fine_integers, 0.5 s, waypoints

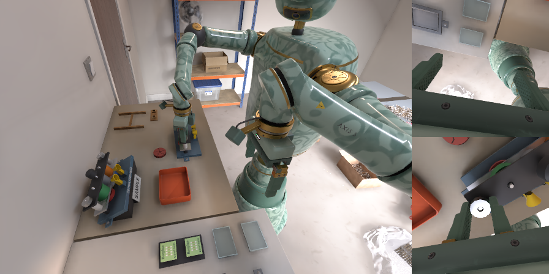R 444 11 1003, 0 -1 -100, -35 -94 1, 28. L 301 380 1176, 0 0 -100, 0 -100 0, 110. Base. Camera 491 655 1528, -16 -76 -63, -98 20 2
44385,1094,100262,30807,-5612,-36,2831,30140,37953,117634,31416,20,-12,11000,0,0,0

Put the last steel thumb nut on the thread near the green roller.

44409,1101,100206,26666,-16520,109,3831,30149,37946,117631,31415,20,-4,11000,-7,4,2
